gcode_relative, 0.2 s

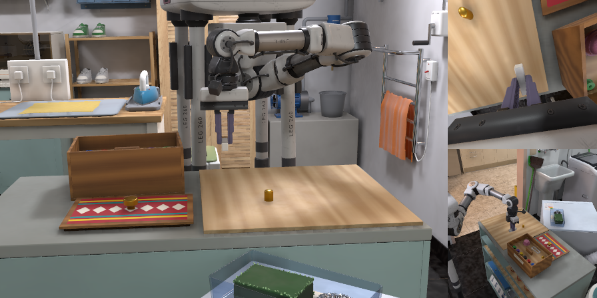R 599 -197 114, -1 0 -100, -26 -97 0, 14. Base. Camera 1835 -526 390, -94 25 -23, 26 97 -2

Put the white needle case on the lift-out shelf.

G91 G1 X-0.2 Y-16.1 Z7.8 A0.1 B0.1 C-7.8 S0.0
